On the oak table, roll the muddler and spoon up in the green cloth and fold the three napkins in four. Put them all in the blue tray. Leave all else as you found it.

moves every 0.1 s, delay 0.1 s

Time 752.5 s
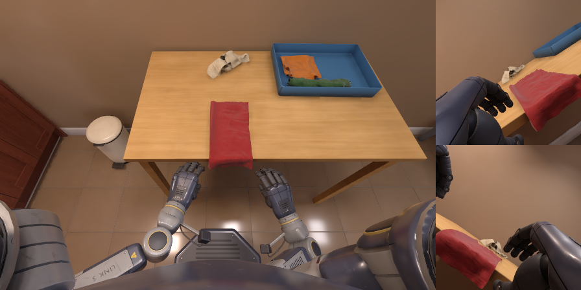C560 R537659306470552580481415549046t515517625i521577625m504578626r487578621l472580609e505613228 L485653306525579557485561422046t515483624i521422626m504422625r487422622l472420609e404611216 E500560

R498506502502500501500t500495500i500505500m500505500r500505500l500504500 L506511501509501500500t500505500i500496500m500496500r500495500l500496500
R498507502502500501500t500497500i500503500m500503500r500503500 L506512501510501500500m500497500
R498508502502500501500t500494500i500505500m500505500r500505500l500505500 L507513501511501499500t500505500i500495500m500495500r500495500l501498500
R498509502502500501500t500496500i500503500m500503500 L507514501511501499500i500497500l500497500
R498509502502500501500t500494500i500505500m500505500r500505500l501502500 L507514501511501499500t500505500i500495500m500494500r500495500l501497500
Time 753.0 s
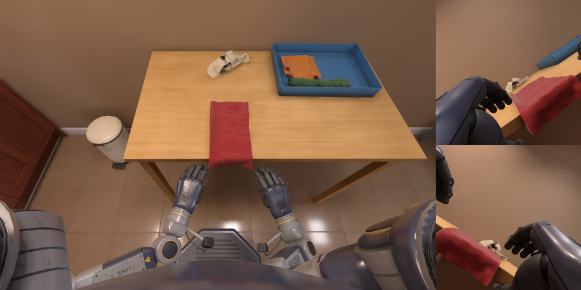C560 R535663308469549581483413546058t515511625i521583626m504583626r487584621l472586609e507615229 L488659308526567569484574435058t515490624i521417626m504417625r487416622l472415609e405615224 E500560

R498508502502500501500l500503499 L507514501511501499500m500497500r500497500l500496499
R499507502502500500500t500494500i500506500m500506500r500505500l500505498 L507513501510501499500t500505500i500494500m500495500r500495500l500495498
R499507502502499500500r500504500 L506512501509500499500i500497500l500496499
R498506501502499501500t500495500i500505500m500505500r500506500l500505498 L505511501508500499500t501506500i500495500m500494500r500494500l500496499
R499505501t500495500i500505500m500505500r500505500l500504499 L505509500507500499500t501504500m500497500r500497500
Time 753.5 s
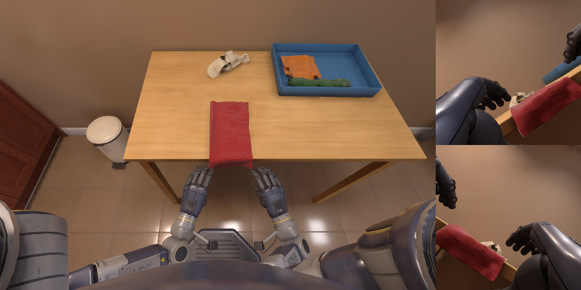C560 R534667309468546583484411543073t515503625i521591626m504591626r487591621l473592608e510617230 L492666309529551581485586451072t514496624i521410626m504410625r487409622l472408608e412622231 E500560

R499503500t500495500i500505500m500505500r500505500l500504499 L503506500505500499500t500506500i500494500m500495500r500495500l500496498
R500502500501500500500 L502503500503500500500
L501501500
hold
hold
